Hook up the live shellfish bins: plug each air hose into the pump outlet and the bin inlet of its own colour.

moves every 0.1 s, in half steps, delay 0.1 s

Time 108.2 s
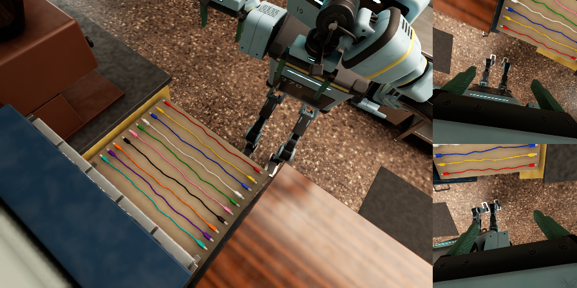C563 R509630411499600499414500550110e507599483 L563629360500600500414500551110e630605335

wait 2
L497500498499500502500
L494502494498502503500
L491504492497504505500
L485504489495506509500
L481504485493508512500
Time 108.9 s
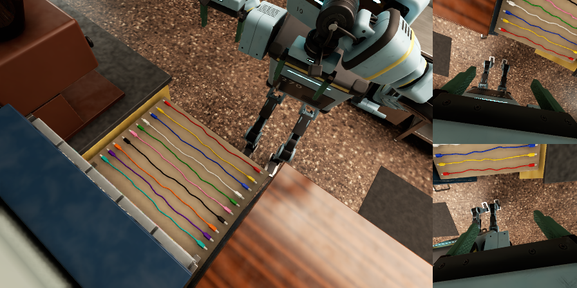C563 R509630411499600499414500550110e507599483 L561630359496600498415498553110e630606334

L478504483490510513500
L474504481489512515500
L470502476487514518500
L466500471484518521500
L462498469481520521500
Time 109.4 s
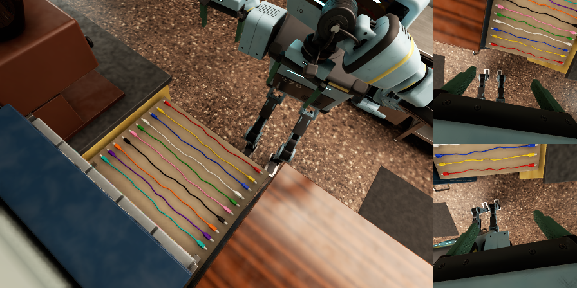C563 R509630411499600499414500550110e507599483 L554631353480597488423492564110e631607332

L461496468480520523500
L457492466477522524500
L455486462472526525500
L453480461469528526500
L454476464464530526500
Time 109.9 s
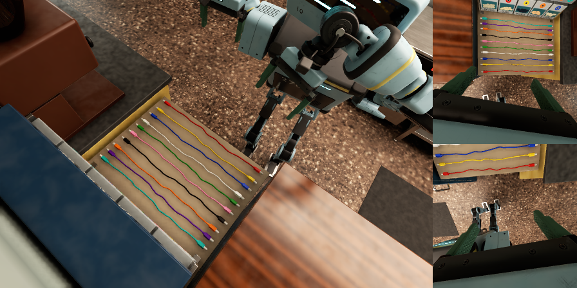C563 R509630411499600499414500550110e507599483 L542628343455585474442494581110e633610329

L453470466459532527500
L454462467454532527500e510516483
L457454471452532528500e508518482
L458446476447534527500e510516483
L462440482441536526500e513516482
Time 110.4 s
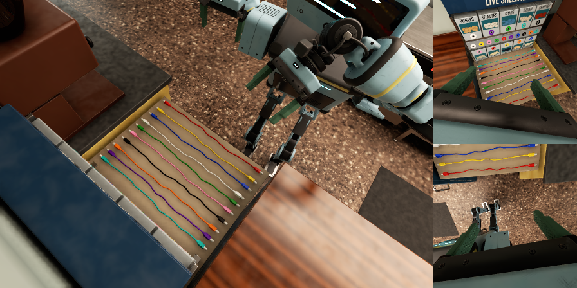C563 R509630411499600499414500550110e507599483 L530617335427556462467520592110e635614324

L467434490437534526500e512516484
L473432498432532526500e514518483
L480428507428532525500e514518483
L487426518422532524500e516516484
L495428529417530524500e516518484
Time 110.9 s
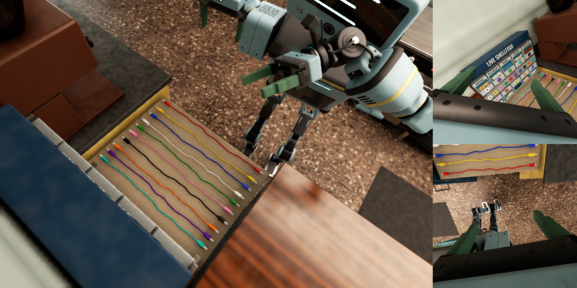C563 R509630411499600499414500550110e507599483 L523598335407511466483570569110e639618320

L502432540413526526500
L509438552412526525500
L516450560408524523500
L523466569405522524500
L528484576401522524500
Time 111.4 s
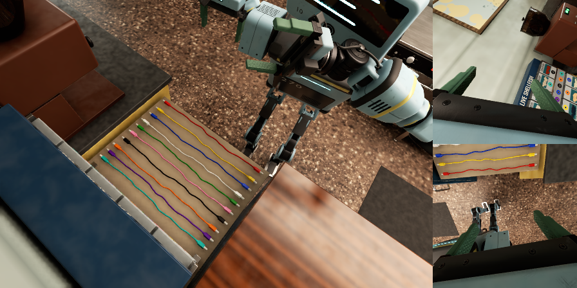C563 R509630411499600499414500550110e507599483 L526583349404472496472596499110e644622317

L531502582400520521500
L534524582398518520500
L536546578397518519500
L536568569398518517500
L538586559397520514500
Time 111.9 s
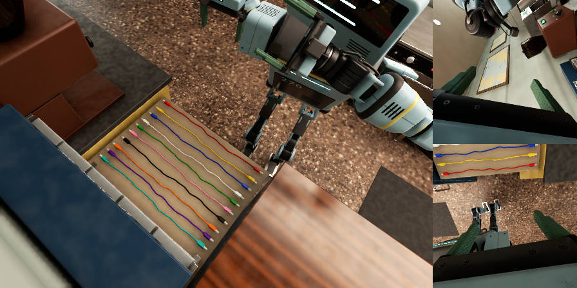C563 R509630411499600499414500550110e507599483 L535591370413473541451550429110e650625314

L539602545399520511500
L538614531400518509500
L536622514401518508500e522508494
L537626496402520506500e519516490
L536630477406520503500e520514493
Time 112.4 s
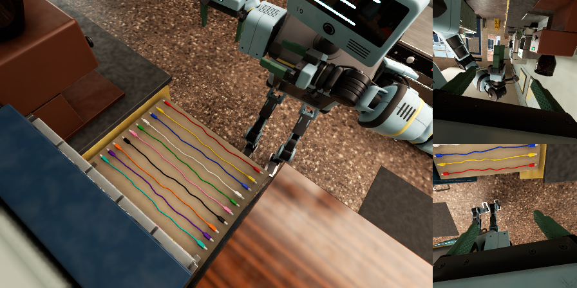C563 R509630411499600499414500550110e507599483 L545622377423517561437472428110e657628312

L536626461409520501500e523506497
L539618449412518496500e521508496
L540610435414518492500e521508496
L540602424420516491500e520508498
L541590417424516488500e519504499
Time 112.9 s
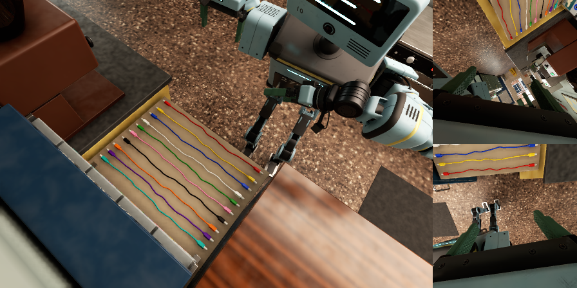C563 R509630411499600499414500550110e507599483 L555653362433562540427434481110e663630311

L540576415427514486500e517504498
L540566410431514483500e517504498
L542554411436512484500e516504500
L542542411441510482500e514506499
L542532416445508482500e514506499
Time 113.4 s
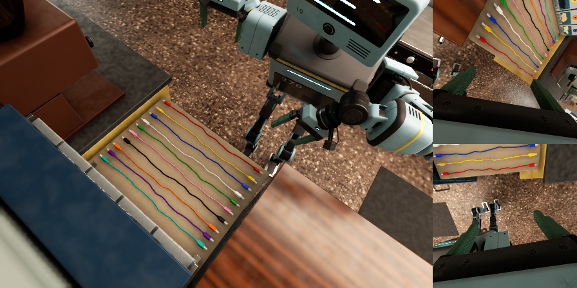C563 R509630411499600499414500550110e507599483 L566670338446584500420448529110e668632310

L541522422450506483500e512506500
L538514427455504481500e513506498
L536510433460502481500e509502501
L534506441463502483500e509502501
L532500449469502486500e509504501
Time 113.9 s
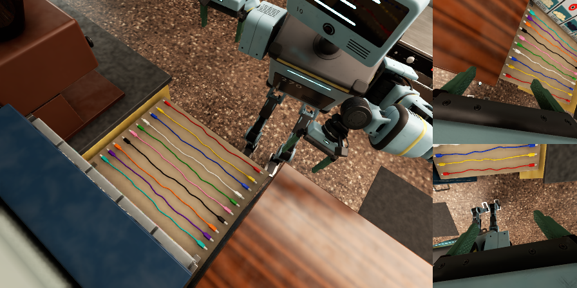C563 R509630411499600499414500550110e507599483 L576674319459585467415477548110e671634310

L528498456473500487500e507504500
L525498461477500487500e504502500
L521496468481500489500e504502500
L518496476484500491500e504502500
L514498483488500493500e504500500
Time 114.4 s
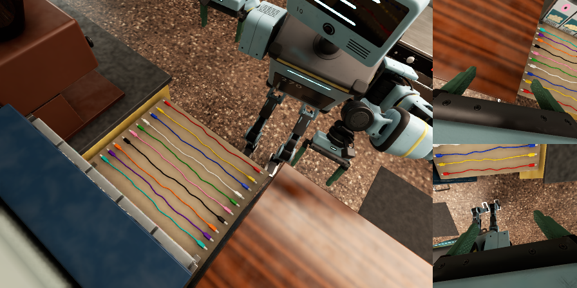C563 R509630411499600499414500550110e507599483 L582674309467580450414497551110e673635310

L509496489493498496500
L503498495
L501500498498500499500
hold
L500500500
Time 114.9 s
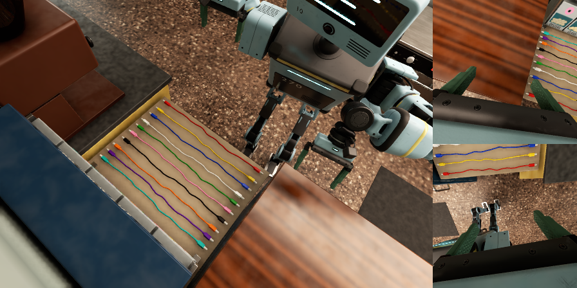C563 R509630411499600499414500550110e507599483 L584673308469579447414500551110e673634310

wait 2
R496500502
R491502504497504501500
R483504509496508500500
R476506514494510499500
R469508517493512500500e494520527
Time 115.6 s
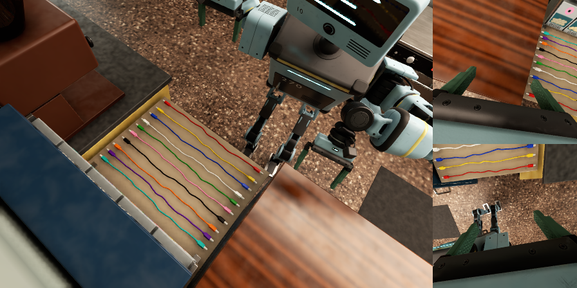C563 R506631412499600496416502554110e506601486 L584673308469579447414500551110e673634310

R464512518491514499500e496522530
R459514523491516499500e490530533
R454520524489518498500e483540537
R449526524488518497500e482546538
R447532525488518497500e481552537
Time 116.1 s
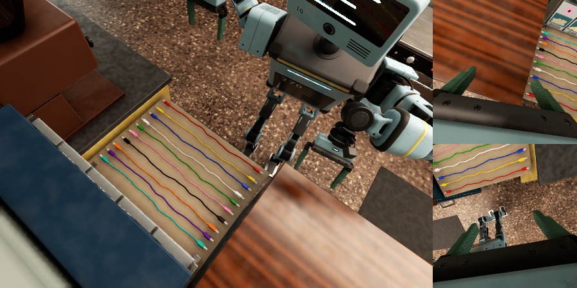C563 R495636418500599486425509566110e503611495 L584673308469579447414500551110e673634310

R448538523488520497500
R450544519489520496500
R452550511487518495500
R454556504488516493500
R459560495490514494500e468572512
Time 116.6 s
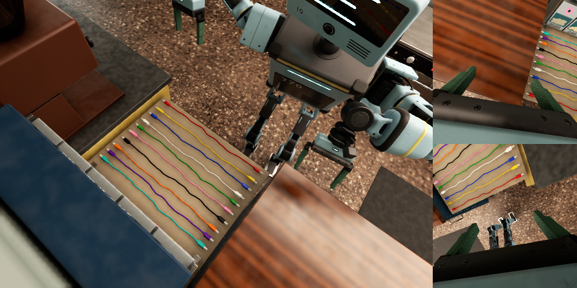C563 R482648422502597474438521575110e495629503 L583673308469579447414500551110e673634310

R465564484490510494500e465574501
R472564472490508497500e461576491
R480564463492506498500e461570480
R487560451492502498500e460568470
R496556440493498500500e458564460
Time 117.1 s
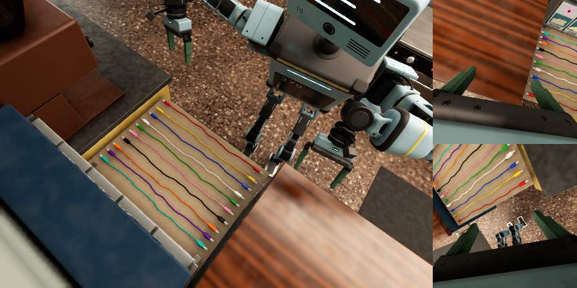C563 R475665413504594466443530577110e485648500 L584673308469579447414500551110e673634310

R503550430494496503500e459552451
R513544425494494506500e461542443
R520534421493492508500e464538435
R526528418494492510500e467528430 Le499500502
R531520419495490513500e469514426
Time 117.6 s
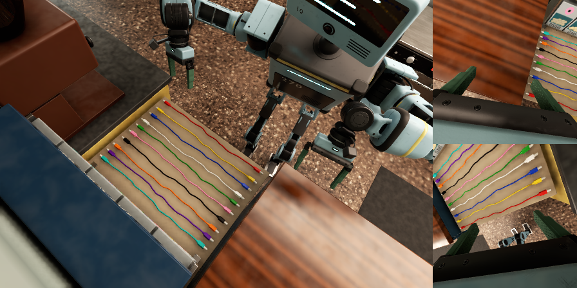C563 R479676393501592461437531571110e475660484 L584673307469579447414500551110e673634310

R537512415494488518500e471502423
R540508419494488518500e478492425 Le499498502
R538504430493488519500e483484433
R539498437495488520500e487480435
R537494443495488520500e492474438 Le499506497
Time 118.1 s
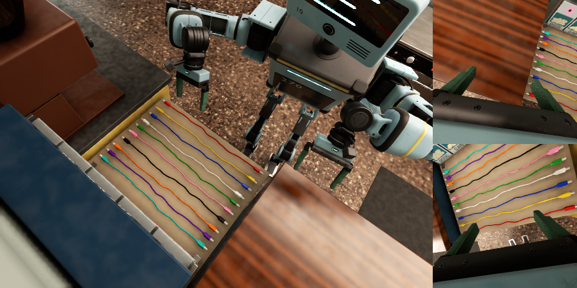C563 R489677373489589456425522562110e469658464 L584673308469579447414500551110e673634310

R535494447495490520500e498470443
R534494453494490522500e500466452
R530492460495490520500e502466457
R525492468496492519500e503470463
R523490472494494518500e505470468
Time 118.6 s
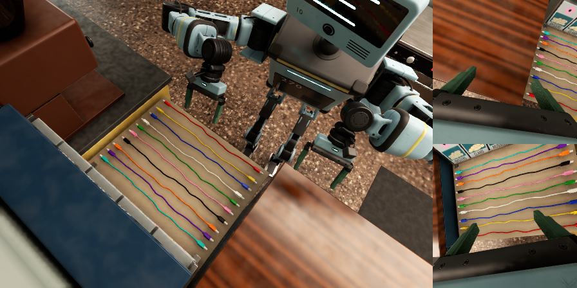C563 R497675361477584451417509555110e469649450 L584673308469579447414500551110e673635310

R520494477495494516500e506472473
R515492481497494512500e506476478
R511494485497496510500e506482482
R508496491498498508500e505484487
R506498494
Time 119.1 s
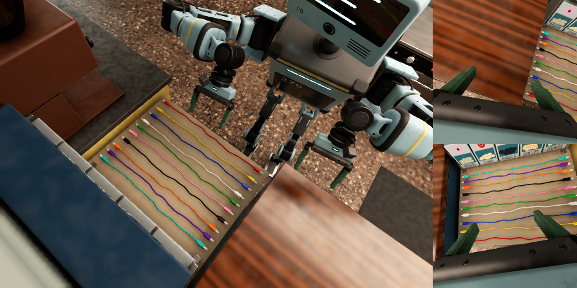C563 R501673356469579447414501551110e470643445 L583673308469579447414500551110e673635310

hold
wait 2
B501499499
B505494497
B511487494
B516481491
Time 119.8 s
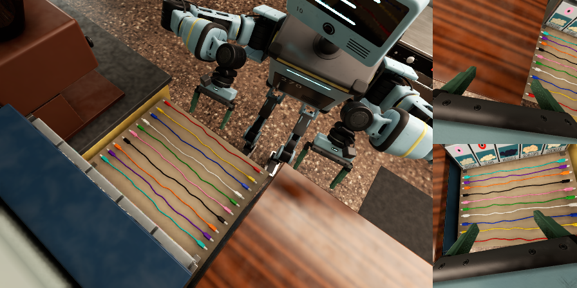C563 R500673356468579447414500551110e467642445 L582673307468579447414500551110e669635309

B520475488
B524471486
B527468485
B529465484
B529464483
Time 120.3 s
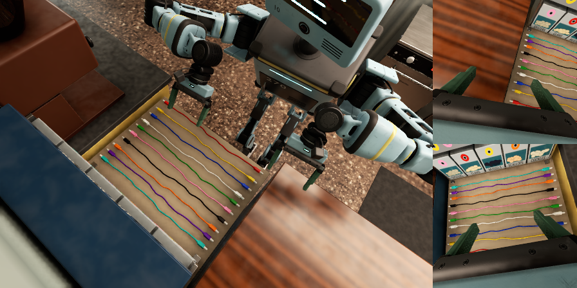C563 R477673359466579449417500556110e448642450 L556673306466579449417500555110e642635303

B529465483
B527468484
B524471486
B521475488
B517480490
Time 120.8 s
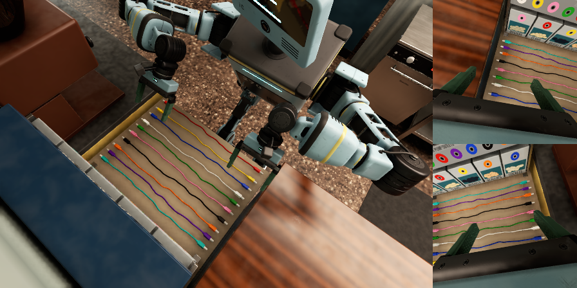C563 R449673364463579451420500560110e427642456 L525673306463579451420500560110e613635298

B511486493
B506492497
R506498501499500502500
R504498500
hold
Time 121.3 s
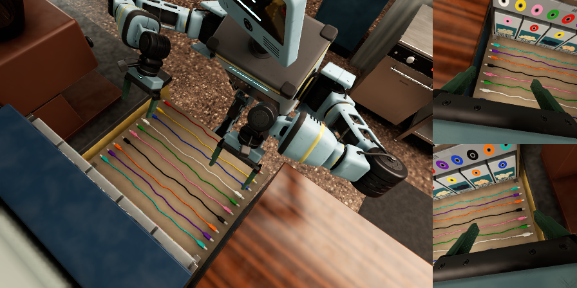C563 R442673366462579451421500562110e422642458 L516673307462579451421500562110e606635298

hold
hold
R491502495500504500460 L496502491500496500460
R480504486499512502460 L490504478498490499460
R465510473501520503460 L482508459497480501460
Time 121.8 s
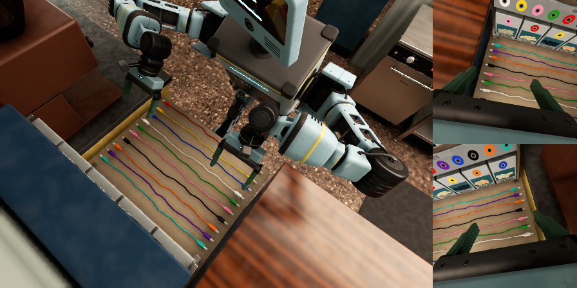C563 R441673365461579452423500563096e422642456 L516673306463579450420500560094e605635298

R449514464501528503460 L474510446497472501460
R442514460501534503460 L470512436496468500460
R441514459498534503468 L467514433495468501470
R439514458498534503500 L468512431495466501500
R440516456500536504500e510494443 L469512434496466500500
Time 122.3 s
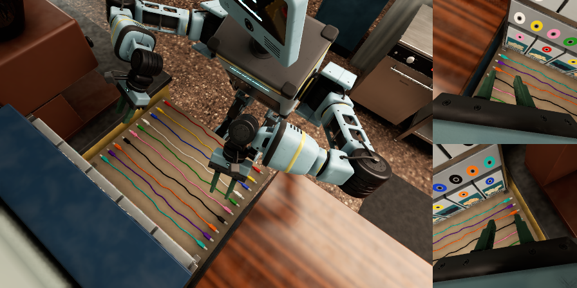C563 R426676355447577464443499582028e423643443 L509676290478577440407501536028e593637298

R442518457500536504500e513496438 L468516435496466500500
R442520460499534506500 L471520435495468501500
R448532463499534506500 L472528440495468501500
R452544468500534504500 L475540447495466501500
R460556473500534504500 L479552456495466501500
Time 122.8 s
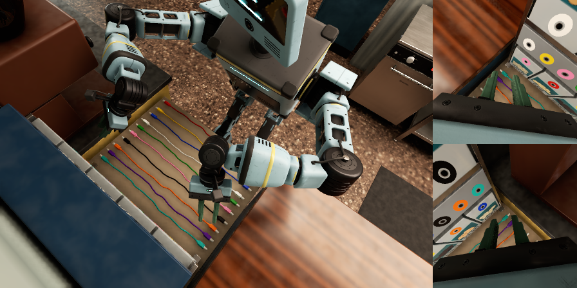C563 R411683344436575483473498596028e427645426 L501683273498575434400502505028e577641300

R468564479500536504500 L483562465493468500500
R480570486500536504500 L489568475495468501500
R486572492500534504500 L492570482496468500500
R490574494500534504500 L494572487496468500500
R490574494498534503500 L494574490495468501500
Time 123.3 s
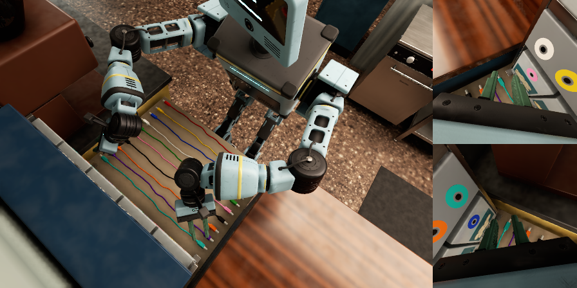C563 R404701339431572505506498600028e432655411 L497700265519572434403502474028e562652305

R490570494498530503500 L495570488495470501500
R491564495500524504500 L495562488497476501500
R493548496501516503500 L497546494497484501500
R497530498500510500500 L498528496497492501500
R498512499 L498512499
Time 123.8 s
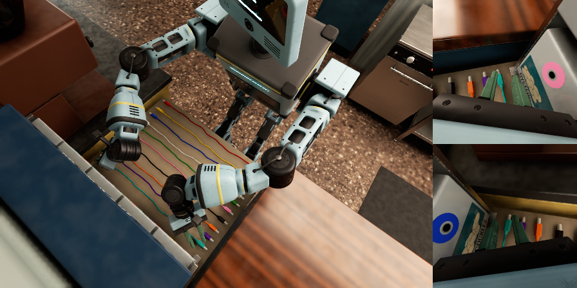C563 R401717337432571520528499596028e438664402 L496716262534571438412500453028e552663311

L500504500
R500500500
hold
R500500500500500500505 L501500498500498500505
R499504497 L504506498500496500500
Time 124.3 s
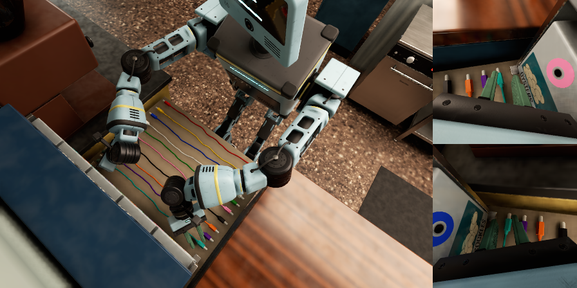C563 R402718337433571521529500596028e438664402 L496718262534570438412500452028e552663311

R499508497500502500500 L505512496500494500500
R499516497499504502500 L505522496500490500500
R501520498499504502500 L504528498500490500500
R500520500 L503528499
R500516500 L501520498500498500500
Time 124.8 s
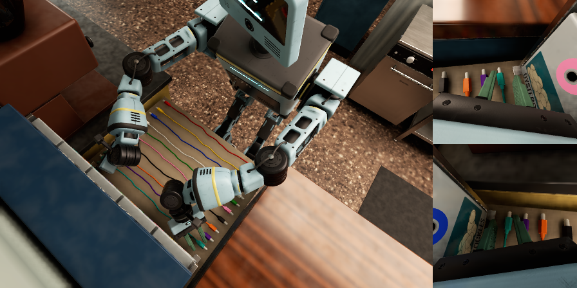C563 R401721337433571522532500595033e440667400 L497723261538571440416500446033e549668313

R500512500 L500514500
R500506500500500500467 L499508502500500500467
R501502503 L501504503
R502500504 L502502504
hold
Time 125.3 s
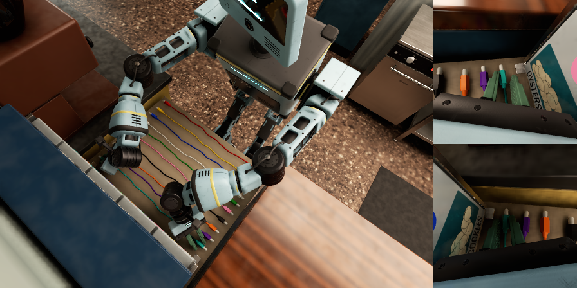C563 R402723337433570522531501595014e440668400 L497725262538571440416500446015e549669313

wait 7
L503502499
hold
hold
hold
R500500500500500500514 L501502498500500500514
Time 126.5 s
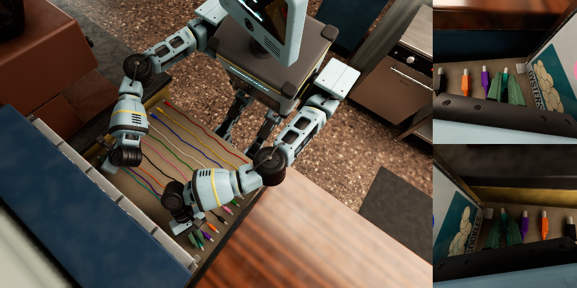C563 R402723337433571522532500595014e440668400 L498725262538571440416500446014e550669313

hold
hold
hold
R500496500 L500496500
R500490500 L500488500
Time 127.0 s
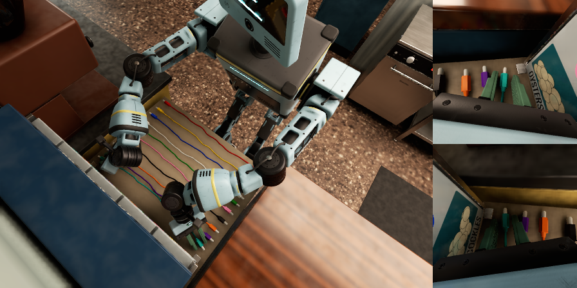C563 R402723337433571522532500595028e439668401 L498726262538571440416500446028e550669313

R500480500 L500478500
R500470500 L500468500
R501468498 L500468500
R501476498 L500478500
R500488500 L500488500
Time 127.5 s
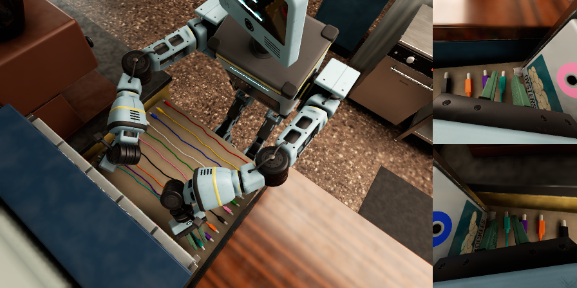C563 R402717337433571522532501595028e439664401 L498719262538571440416500446028e551665312

hold
hold
hold
R498506499500500500503 L495506504501502498500
R497512498500498500500 L492512507
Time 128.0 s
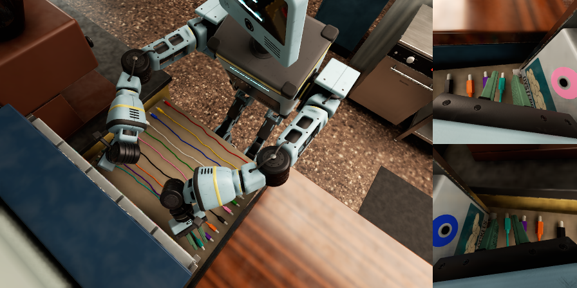C563 R402716337433571522532501595031e439664401 L498718262538571440416500446028e550664312

R497522498501496498500 L492520507500504500500
R496526500 L495526501
R498524499500498500500 L498526499
R500520500 L500522500
R502514501 L499516502
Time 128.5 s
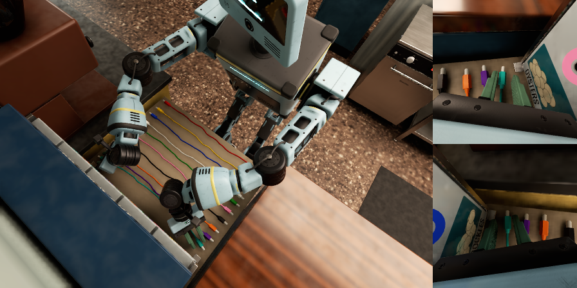C563 R401722337433571521529500596031e439667401 L496724263537571440415500448028e549668313

R502508501500500500469 L499510502500502500472
R502504501
R501502503 L503500502
hold
hold
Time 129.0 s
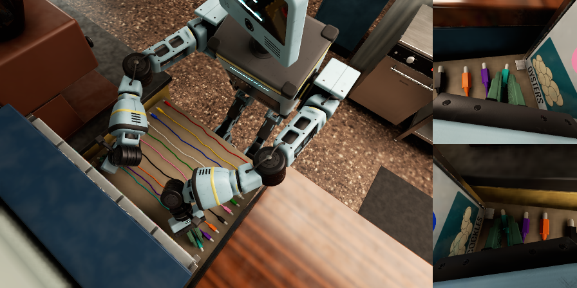C563 R401723337432571521529500596014e439667401 L497726263537571439414500448014e550668313

hold
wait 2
R500494500502498501500 L500486500502500501500
R500486500502494501500 L496466502501504503500
R501472498502488501500 L492438509500512507500
R504462498504480500500 L487416518502520513500
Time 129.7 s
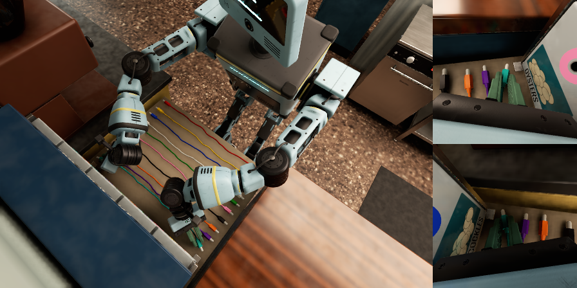C563 R401720337431570518525499597014e438665403 L495718264532572438412498452014e553663310

R504456498506472501500 L483402522502526517500
R504456500508468502500 L478400526502528520500
R503454502506466501500 L470404531502530520500
R502454504506466501500 L464410539502532520500
R504456505508466502500 L452418546502532520500
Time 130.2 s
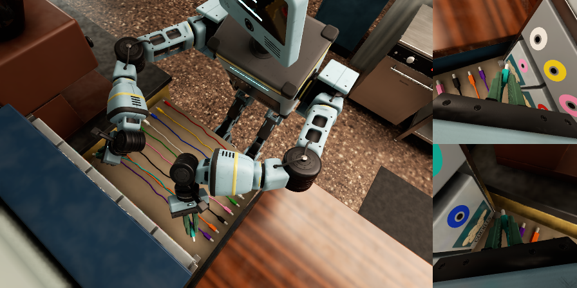C563 R403708337427568502496493600014e432657411 L489692272502576435404482477014e565647304

R504456505509466501500 L442428552502532520500
R504454505507466500500 L433440556501532522500
R505456503506466501500 L427448562501532522500
R506456501506466501500 L424456564501532522500
R506456501508466502500 L421462565501532522500
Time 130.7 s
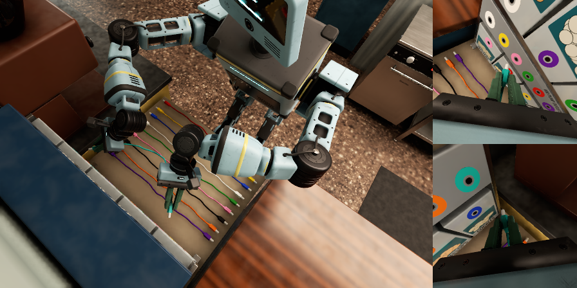C563 R404696339428568484465485593014e427649422 L471676288468573440407464505014e564641306

R506454501508466502500 L418464566502532520500
R504456500506466501500 L418466566502532520500
R504454500506466501500 L420466567501532522500
R504454500506466501500 L420466567501532522500
R504456498506468501500 L416466565501532522500
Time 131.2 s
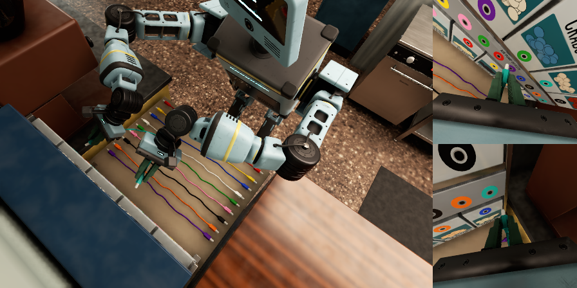C563 R406684339435568467438478576014e425644433 L449666306439565455421447530014e557642310

R500460496506470501500 L414470561500532521500
R493476489506476501500 L418480550502526517500
R485494482504484500500 L426490536501520514500
R487508483502492501500 L448504514499514509500
R492510491500496500500 L470512496500508504500
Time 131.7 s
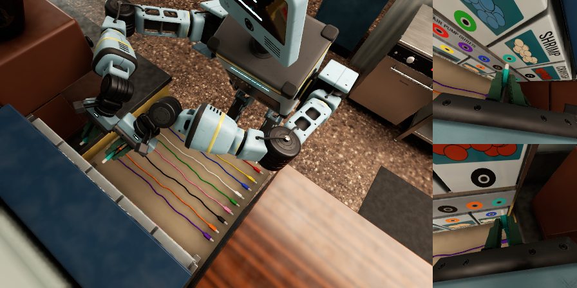C563 R404679336441569458426474562014e424642436 L430662318422556471437437545014e547645317

L489508491
hold
hold
hold
hold
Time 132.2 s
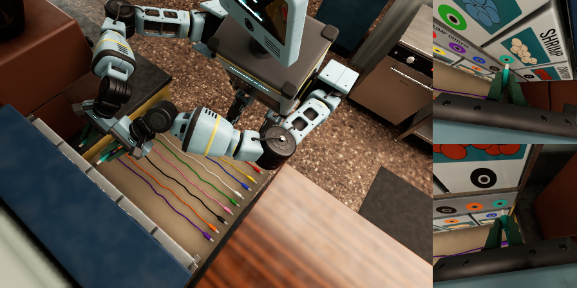C563 R404680336441569458425474561014e424643436 L428663317421555472439436546014e546646318

hold
R500502496 L498504499501500503500
R500502493501500503500 L496506495
R499502490500500504500 L494506494501500503500
R498502492 L496504495501500503500
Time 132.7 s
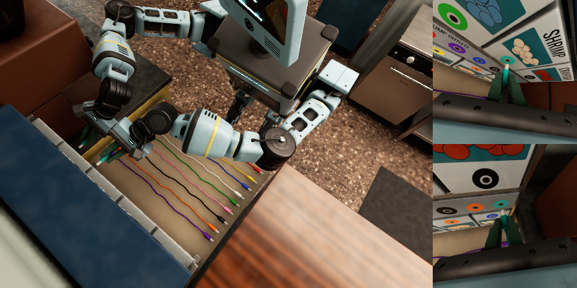C563 R403680334440568458426473561014e425643434 L427664316421554472440435546014e546647317

R493502492499498502500 L496502495
R491500488 L495500493
R491500488500500500500 L493500492
R493500489e505492487 L492500491
R489500487 L488502484
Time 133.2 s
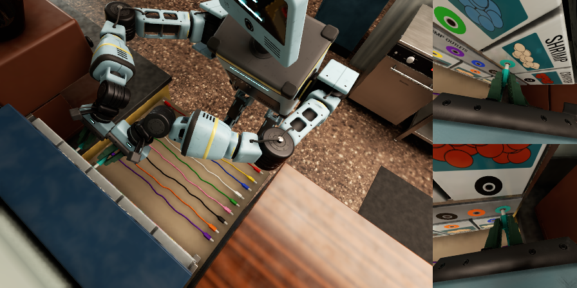C563 R401681332440568457426472561014e425643432 L426664314420553472440434546014e545648318

R485502482 L487504479
R481504477496498502500 L485506470499498502500
R477506475 L482510464499496502500
R476508474 L481510461497494501500
R473508471 L478512457
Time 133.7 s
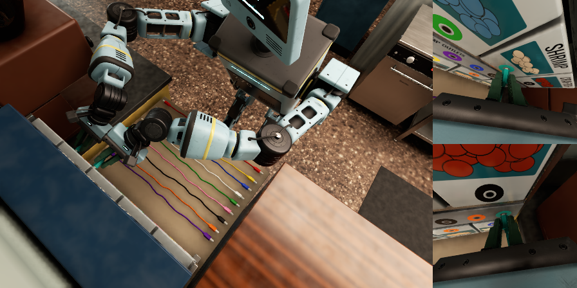C563 R400680330440568457425472561014e426643429 L424664312420553472440434545014e543649321

R475508472 L481512457
R474510473495500504500 L482512455
R473510471 L480512454
R476508474 L481512457
R484506484496498502500 L490508473498494503500
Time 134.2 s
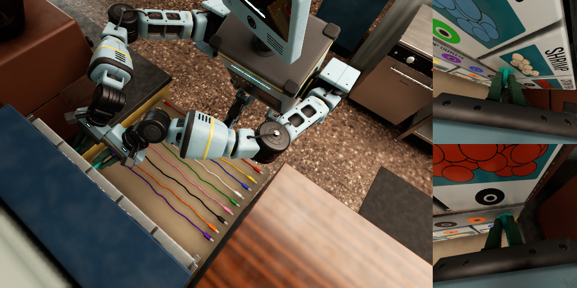C563 R399680329440568458426472561014e427643428 L424664311420554473440435546014e542649321

R494502494497498501500 L496504491499496502500
R501500498 L500500500500498500500
R503500502499500502500 L502500504
R504498500 L502498504
L502498504502500501500
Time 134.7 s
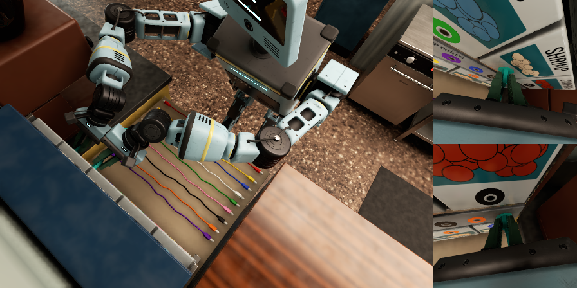C563 R399680329440568458426472561014e426643430 L424664311420553472440434546014e544648319

hold
hold
R503498502498500499514 L504498505500500500514
hold
hold
R502500501 L500500500
